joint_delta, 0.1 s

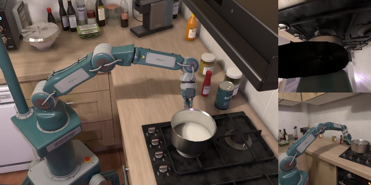R joints 45 48 53 -33 80 -85, 405 -542 1016, -38 -38 -85, 72 -69 -1, 4. Camera -328 -980 1823, 54 54 -65, 71 -70 0

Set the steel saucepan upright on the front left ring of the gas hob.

R499507499485496508496
